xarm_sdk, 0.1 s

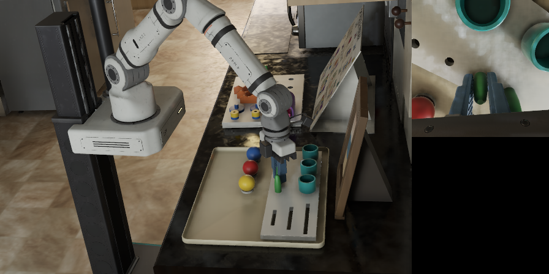R 585 -291 34, 0 0 -100, 64 -77 0, 16. Base. Camera 871 -1664 939, -29 83 -48, 96 27 -11
arm.set_servo_cartesian([584.6, -291.2, 34.2, -179.8, -0.1, 39.7])
arm.set_gripper_position(127)
base.move(0.0, 0.0, 0.0)

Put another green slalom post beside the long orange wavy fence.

arm.set_servo_cartesian([583.9, -290.7, 36.9, -180.0, 0.4, 39.7])
arm.set_gripper_position(3)
